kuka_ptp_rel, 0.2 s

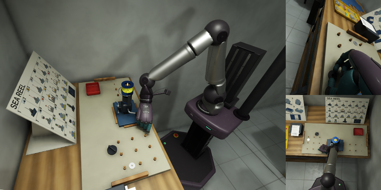R joints 34 22 5 109 45 53 -109, 461 -92 878, -3 2 -100, 63 78 0, 9, tips 18 29 107, 18 63 108, 7 44 66, -9 41 59, -21 40 54. Torso joints 576. Base. Camera 809 232 1484, -52 -57 -64, -79 61 9

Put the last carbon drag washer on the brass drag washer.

PTP_REL {A1 -0.33, A2 -3.62, A3 -0.56, A4 -2.16, A5 -2.07, A6 4.24, A7 4.82}
GRIP(0.0)
SET_ring({ring_x -1.0, ring_y 0.7, ring_z -0.7})
SET_little({little_x -0.2, little_y 0.8, little_z -1.0})
